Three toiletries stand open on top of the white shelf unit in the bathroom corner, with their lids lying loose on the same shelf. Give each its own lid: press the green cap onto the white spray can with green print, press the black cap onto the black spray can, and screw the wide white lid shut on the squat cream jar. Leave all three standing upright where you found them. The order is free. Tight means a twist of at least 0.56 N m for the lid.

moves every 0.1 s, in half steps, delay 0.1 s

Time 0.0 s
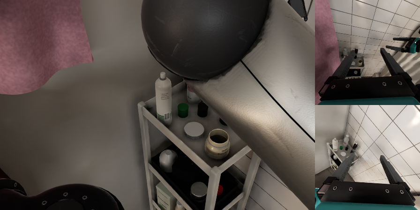C543 R527550337540550577589459480080e540557247 L463537352588528539547467418080e345514315

hold
R500504500 L500504500
R500512500e500512500 L500514500e500512500
R500524500e501526502 L500526500e499528498
R500538500e501540502 L500538500e499540498
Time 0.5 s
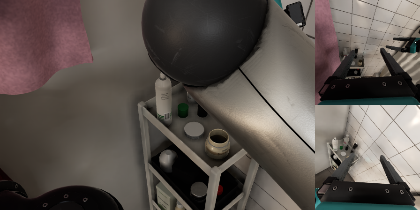C543 R527553337540550577589459480080e540560247 L463540352588529539547467418080e345517315

R500548500e499546496 L500546500e499544503
R500554500e497548492 L500554500e501546508
R502548499e498544494 L500548500e500544506
R500542500e499542498 L500542500e501542502
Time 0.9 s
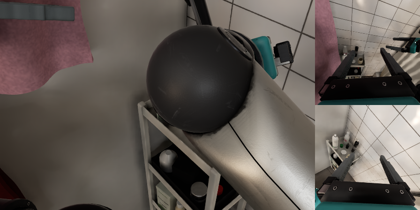C543 R527564337540550577589459480080e540570246 L463550352588528539547466418080e345527316

R500540500e500540500 L500540500e502540499
R500542500e500540500 L500542500e500540500
R500540500e500540500 L500540500e502540499
R500540500e501540502 L500540500e502540499
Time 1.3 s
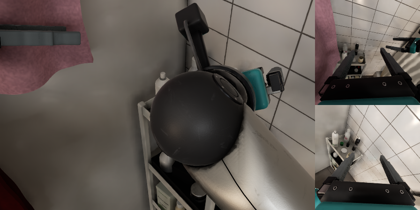C543 R527573337540550577589459480080e540578246 L463559352588528539547466418080e345535316

R500540500e500540500 L500540500e502540499
R500540500e501540502 L500540500e502540499
R500540500e500540500 L500540500e500540500
R500538500e500540500 L500540500e500540500
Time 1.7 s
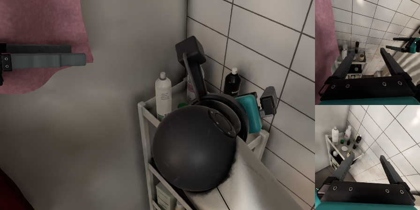C543 R527581337540550577589459480080e540587246 L463568352588528539547467418080e345544316

R500538500e501540502 L500540500e502540499
R500538500e501540502 L500538500e501540497
R500532500e503538508 L500532500e502538493
R500522500e503528508 L500520500e502528493
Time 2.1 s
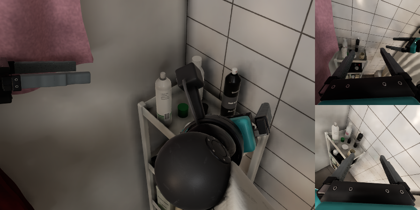C543 R527589337540550577589459480080e540595246 L463576352588528539547466418080e345553315

R500510500 L500508500
hold
hold
L500502500
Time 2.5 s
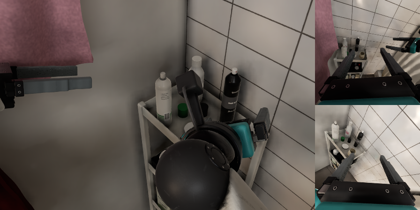C543 R527590337540550577589459480080e540597247 L463577352588528539547467418080e345554315

hold
hold
hold
hold
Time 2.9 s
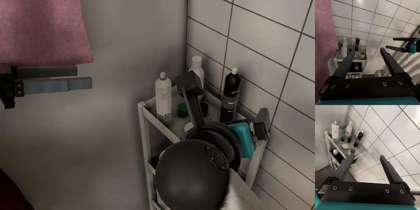C543 R527590337540550577589459480080e540597247 L463577352588528539547467418080e345554315

hold
hold
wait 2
R496516518497498503467
R493532541493496504500
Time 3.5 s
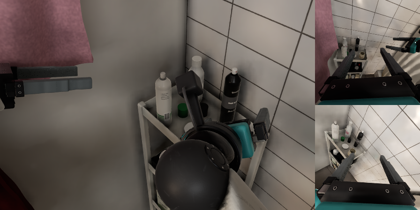C543 R527590337540550577589459480080e541597248 L463577352588528539547467418080e345554315

R490550565490494508500
R488558578490492508500e530524589
R486562585488490508500
R487564587489490510500
